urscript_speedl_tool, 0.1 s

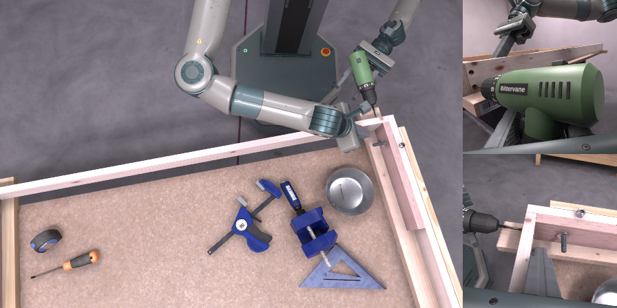R 387 990 346, 66 74 12, 19 0 -98, 0. L 364 1034 513, -63 7 -77, -77 -5 63, 53. Camera 1050, -1 96 28, 100 1 0

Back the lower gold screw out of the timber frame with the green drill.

speedl(in_tool([0.000, 0.000, 0.000, 0.00, 0.00, 0.00]), a=5) # right
rq_move(254) # right
speedl(in_tool([-0.006, -0.001, -0.003, -0.07, -0.05, 0.05]), a=5) # left
rq_move(168) # left
